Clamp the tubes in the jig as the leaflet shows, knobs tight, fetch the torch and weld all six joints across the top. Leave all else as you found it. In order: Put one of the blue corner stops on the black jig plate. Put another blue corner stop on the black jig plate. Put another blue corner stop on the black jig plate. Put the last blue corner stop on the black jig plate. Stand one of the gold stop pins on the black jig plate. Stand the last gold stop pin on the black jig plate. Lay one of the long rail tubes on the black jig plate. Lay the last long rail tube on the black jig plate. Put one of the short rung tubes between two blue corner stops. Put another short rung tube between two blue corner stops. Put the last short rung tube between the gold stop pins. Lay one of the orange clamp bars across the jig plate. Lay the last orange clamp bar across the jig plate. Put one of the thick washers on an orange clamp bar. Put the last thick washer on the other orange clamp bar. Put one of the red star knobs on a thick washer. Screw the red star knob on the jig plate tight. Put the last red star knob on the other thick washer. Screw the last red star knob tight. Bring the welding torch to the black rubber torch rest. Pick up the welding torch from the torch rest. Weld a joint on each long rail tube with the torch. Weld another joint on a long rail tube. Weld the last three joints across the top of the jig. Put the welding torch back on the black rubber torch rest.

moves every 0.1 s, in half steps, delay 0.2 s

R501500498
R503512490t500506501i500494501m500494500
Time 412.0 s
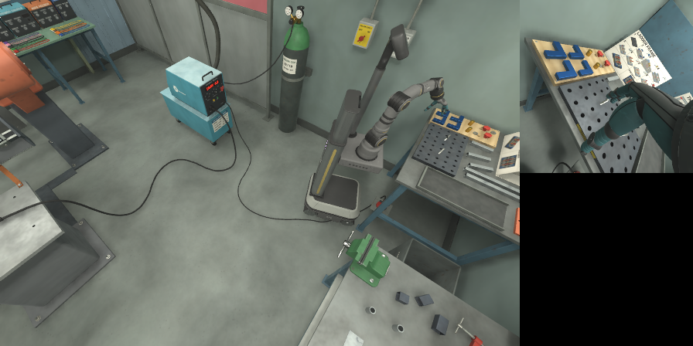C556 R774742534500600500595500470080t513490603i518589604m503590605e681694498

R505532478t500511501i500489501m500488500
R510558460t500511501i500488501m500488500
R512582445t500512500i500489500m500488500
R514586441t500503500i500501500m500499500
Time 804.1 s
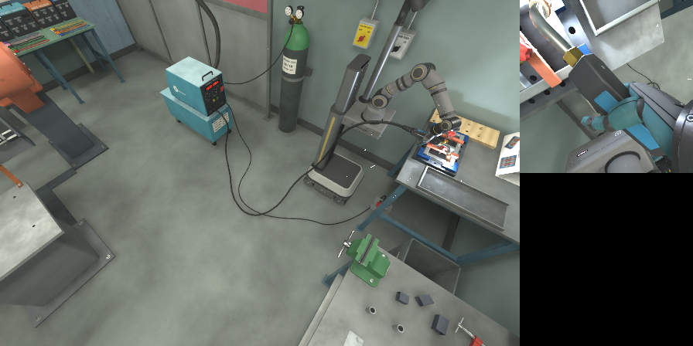C556 R743749489525552582461582459042t530516605i520606595m504535576e712671529

R482458520
R482458520
hold
hold
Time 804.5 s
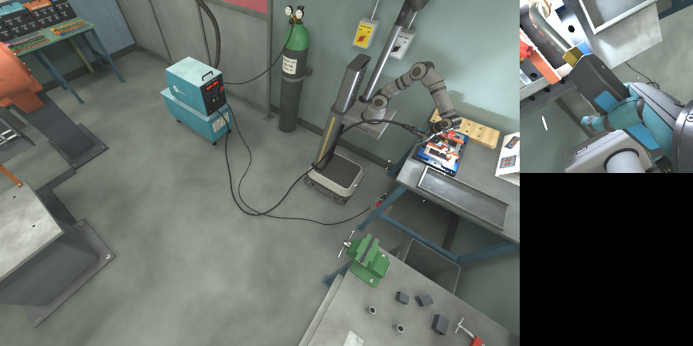C556 R741746490525552582461582459042t530516605i520606595m504535576e710670530

hold
hold
R498496499
hold
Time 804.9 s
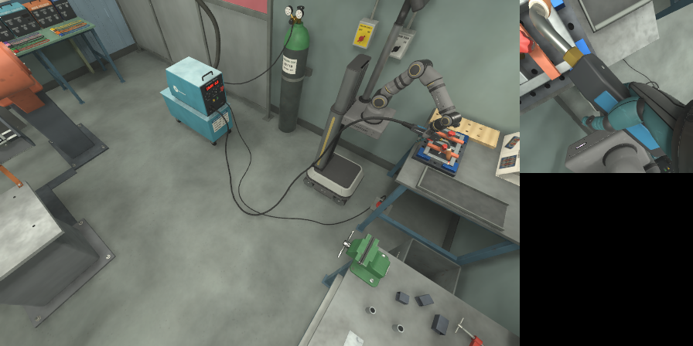C556 R740744491525552582461582459042t530516605i520606595m504535576e708668532

Ri501504497
Ri502507494
hold
Ri502505495
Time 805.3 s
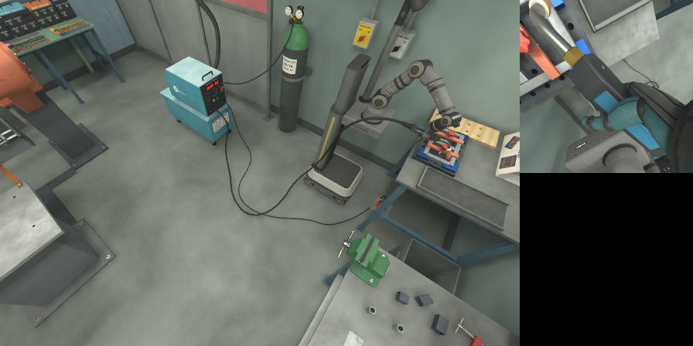C556 R740744491525552582461583459043t530516605i520609593m504535576e708668532

Ri501507493
Ri501508491
Ri499507492
hold
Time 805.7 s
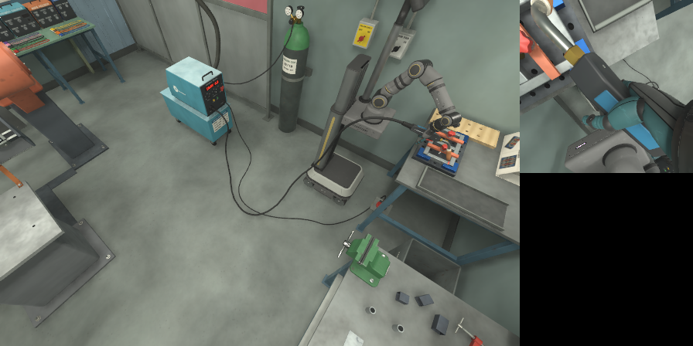C556 R740744491524552582461582459047t531518605i523619584m504535576e708668532

hold
hold
hold
hold
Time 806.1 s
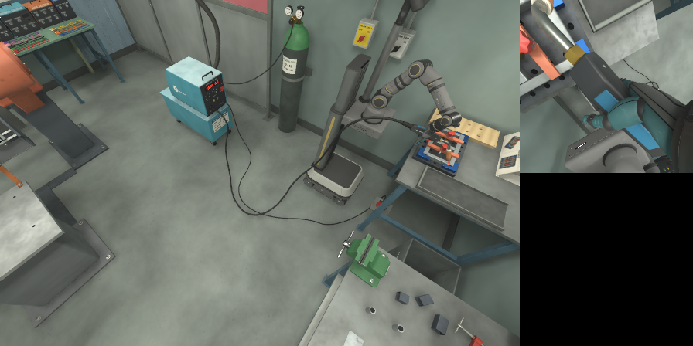C556 R740744491524552582461582459048t531518605i522623579m504535576e708668532

R481496515505500512500
R460496528
R430494548505498512500
R411492563505496512500
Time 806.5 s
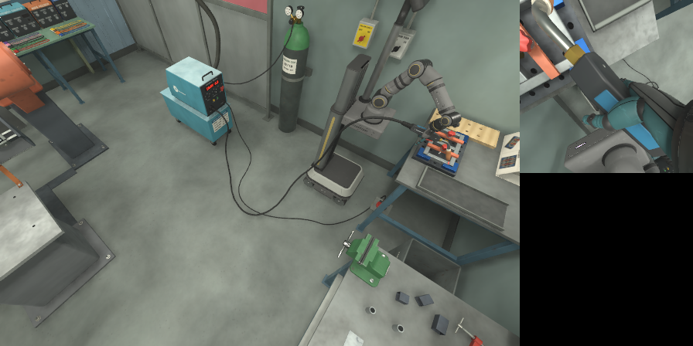C556 R738744493524552582462582458048t531518605i522623578m504535576e706668534

R400492571505494512500
R399494572505494512500
R414496562505494512500
R433496548
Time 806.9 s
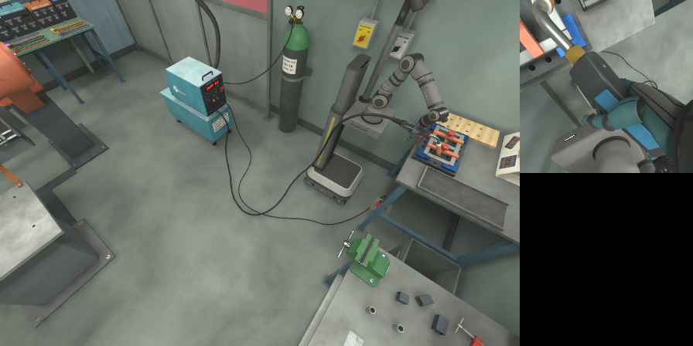C556 R724744503522553582463582457048t531518605i522623578m504535576e694664543

R460496528
R479496514
hold
hold
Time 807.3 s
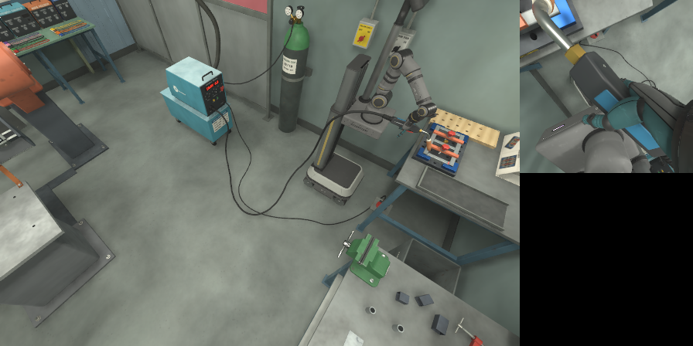C556 R716744509520553582465582456048t531518605i522623578m504535576e686663548

hold
R501496498507502515500
R501496498507502517500
R501496498508502518500
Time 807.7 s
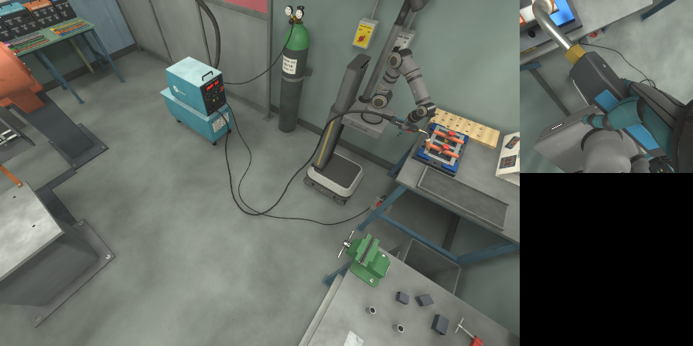C556 R715744509520553583465582456048t531518605i522623578m504535576e685663549

hold
hold
R498496499506502515500
hold
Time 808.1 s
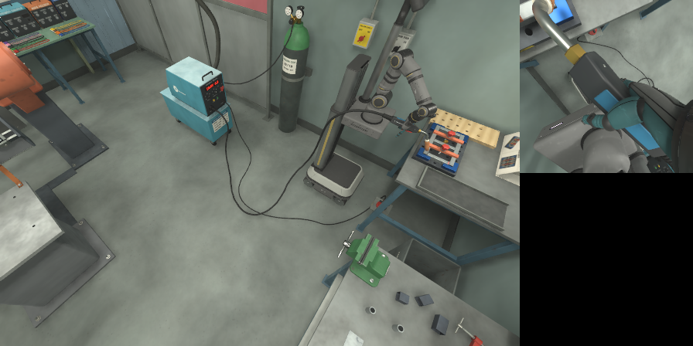C556 R715744509519552583462582457048t531518605i522623578m504535576e686663548

hold
R501496498
hold
R501496498
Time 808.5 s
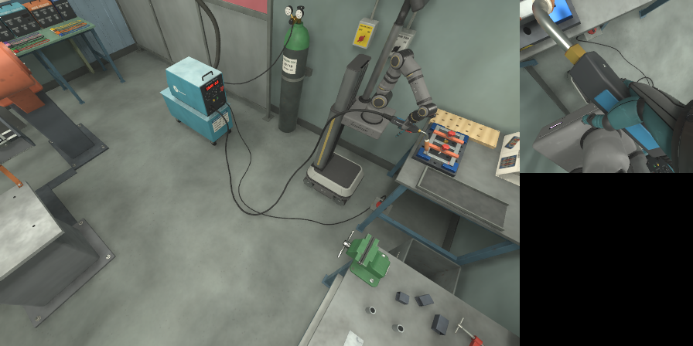C556 R715744510518552583462582457048t531518605i522623578m504535576e687663548

hold
hold
R497494501503496511500
R495494502502492508500
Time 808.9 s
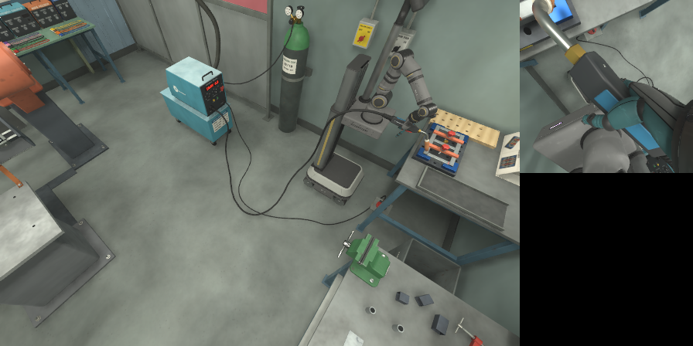C556 R715744509518552583462582457048t531518605i522623578m504535576e687663548

R496494503502492508500
hold
hold
hold
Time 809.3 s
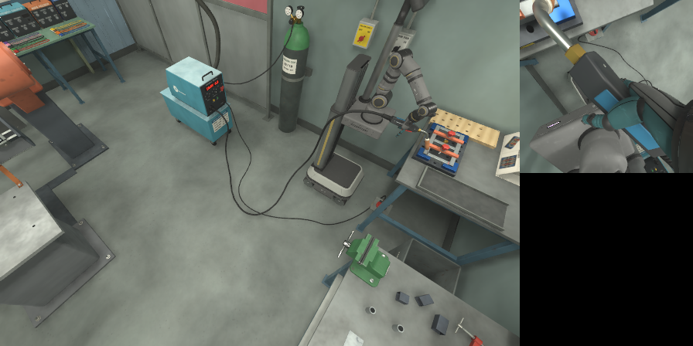C556 R715743510516553583465582455048t531518605i522623578m504535576e686663549

hold
R498496499
hold
R501500498
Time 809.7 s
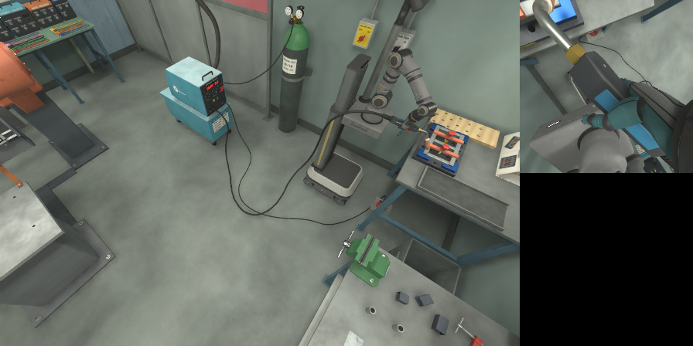C556 R715743510515553584465582455048t531518605i522623578m504535576e686663549

R504506493
R508516489
R513524484
R513526484
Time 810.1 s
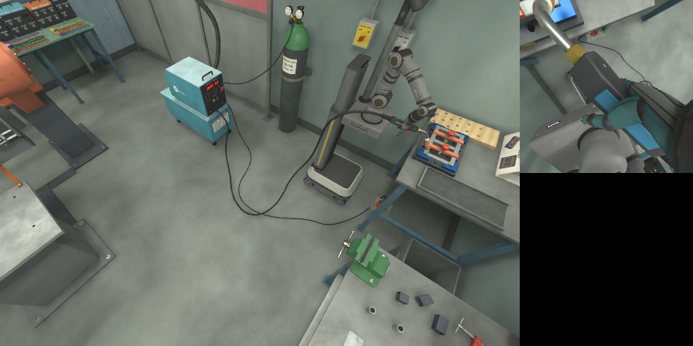C556 R715744510515553584465582455048t531518605i522623578m504535576e686663548

R511518488
R507510492
hold
hold
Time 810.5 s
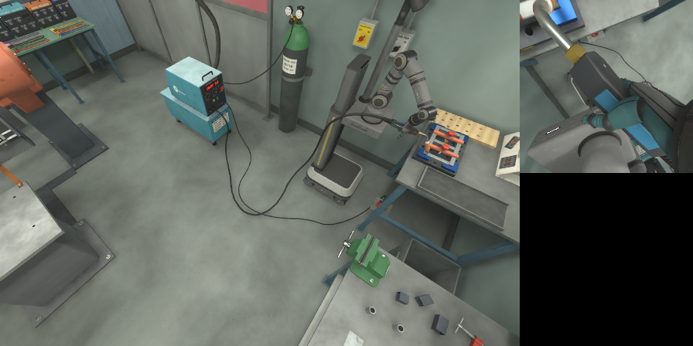C556 R717748508515553584465582455048t531518605i522623578m504535576e690663545

hold
hold
hold
hold
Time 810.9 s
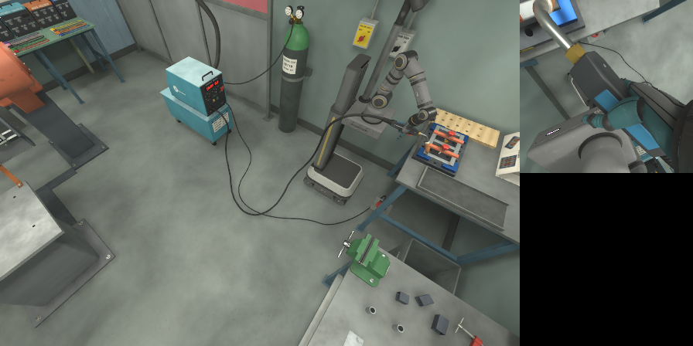C556 R717749508515553584465582455048t531518605i522623578m504535576e691663545

R500496496
hold
hold
hold
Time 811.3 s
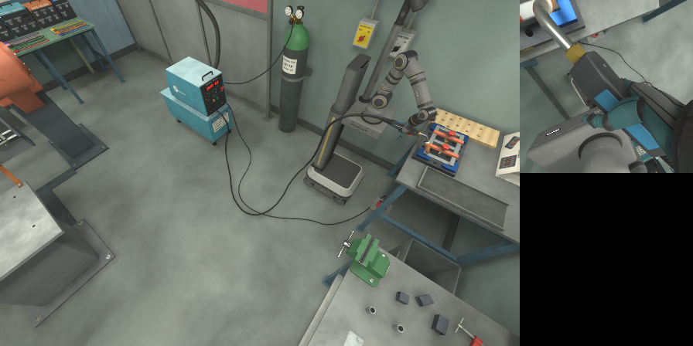C556 R717749507515553584465582455048t531518605i522623578m504535576e691663544

hold
hold
hold
R496484507
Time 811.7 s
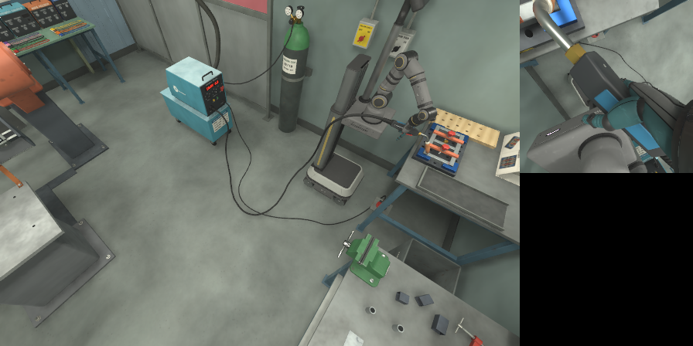C556 R717749507515553584465582455048t531518605i522623578m504535576e691663544

R494472515
R491464520
R491466520
R492474514
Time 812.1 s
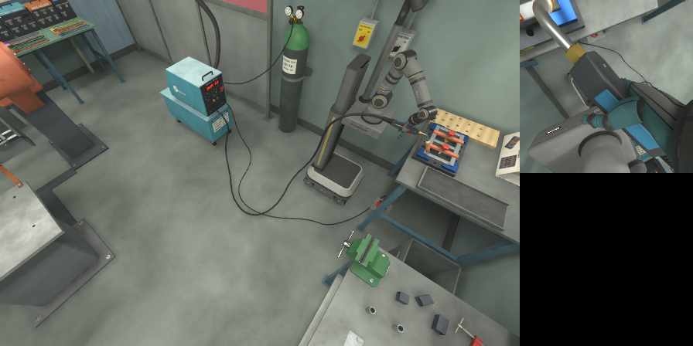C556 R716746509516553583465582454048t531518605i522623578m504535576e688663547

R494484506504500514500
hold
hold
hold
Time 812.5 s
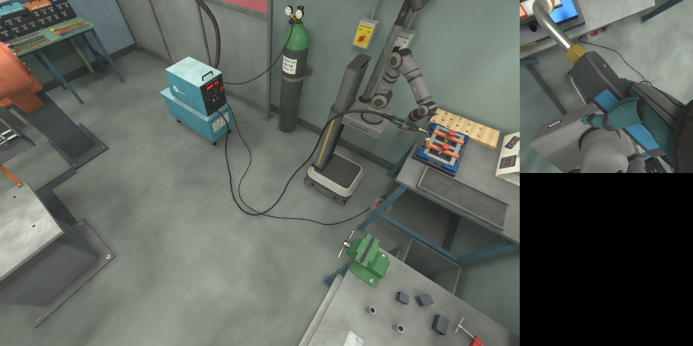C556 R715743511515553583465582454048t531518605i522623578m504535576e685663549

Ri500492509
R501496498505502512500i499490511
Ri499492509
Ri499499501
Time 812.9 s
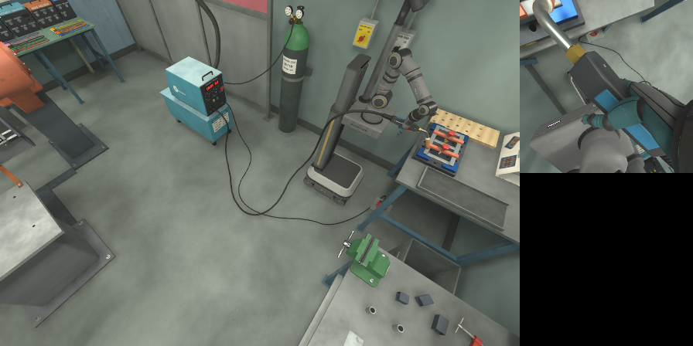C556 R715743511515553583465582454046t531518605i522620583m504535576e685663549

Ri500502498m500493489
hold
Rt501514499m500493490
hold
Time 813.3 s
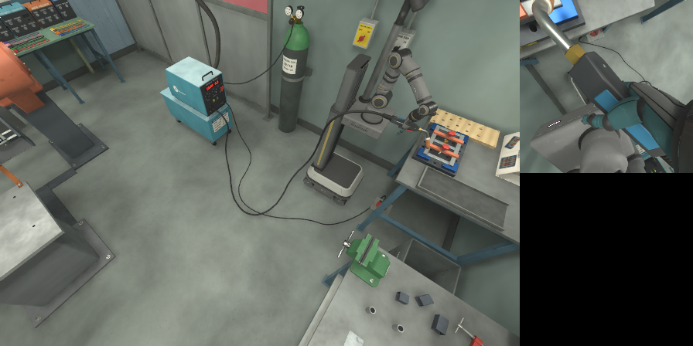C556 R715743511515553583465582454045t531518605i521617586m504535576e685663549

hold
hold
Ri500496504
Ri499489510
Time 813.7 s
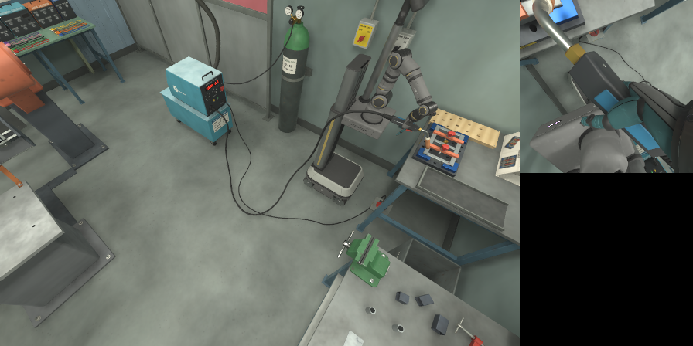C556 R715743511515553583465582454048t531515606i521618585m504535576e685663549

hold
Ri499493506
Ri500498502
hold
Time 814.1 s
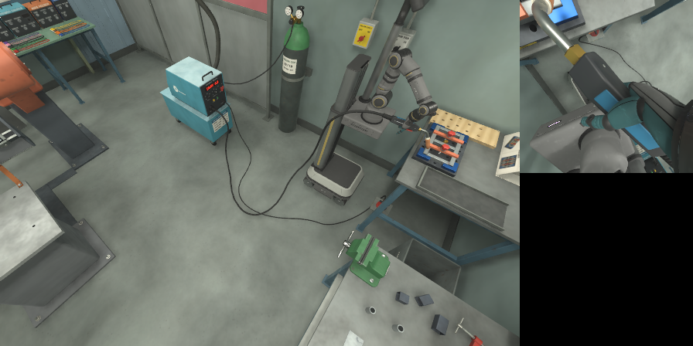C556 R715743511515553583465582454045t531515606i520611591m504535576e685663549

Ri500499500m500493490
hold
hold
hold
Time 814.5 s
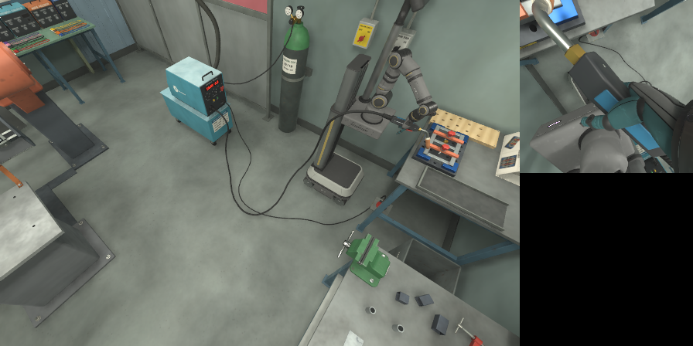C556 R715743511515553583465582454046t531515606i520611591m504535576e685663549

hold
hold
Ri499494505
hold
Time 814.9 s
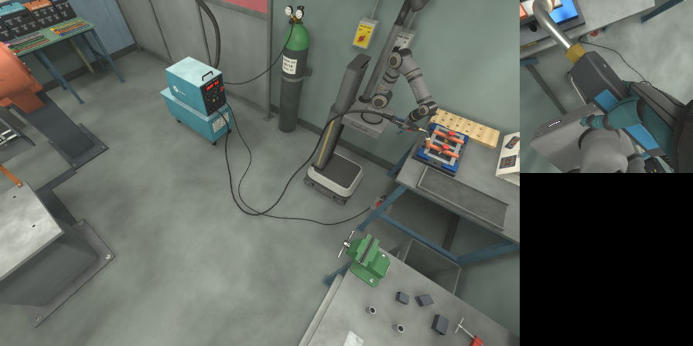C556 R715743511515553583465582454045t531515606i520611591m504535577e685663549

Ri499495504
Ri500498502
hold
hold
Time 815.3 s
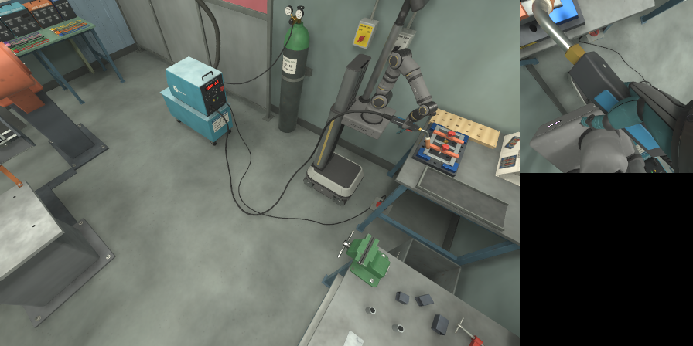C556 R715743511515553583465582454044t531515606i520608593m504535577e685663549

hold
hold
hold
Ri499491507
